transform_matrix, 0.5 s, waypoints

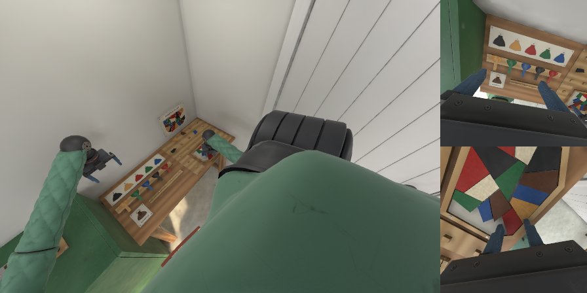R 504 -530 25, 0 1 -100, -66 -75 0, 42. L 763 -36 262, 0 0 -100, 0 -100 0, 110. Base. Camera 104 -66 930, 34 -50 -80, -83 -57 0
right matrix: 0.747 -0.665 0.001 0.504 -0.665 -0.747 0.005 -0.530 -0.003 -0.004 -1.000 0.025; gripper: 0.042
left matrix: 1.000 0.000 -0.002 0.763 0.000 -1.000 0.002 -0.036 -0.002 -0.002 -1.000 0.262; gripper: 0.110
base: 0.000 0.000 0.000

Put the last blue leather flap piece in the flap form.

right matrix: 0.735 -0.678 -0.002 0.508 -0.678 -0.735 -0.006 -0.531 0.003 0.006 -1.000 0.049
left matrix: 1.000 0.000 -0.001 0.763 0.000 -1.000 0.003 -0.035 -0.001 -0.003 -1.000 0.262
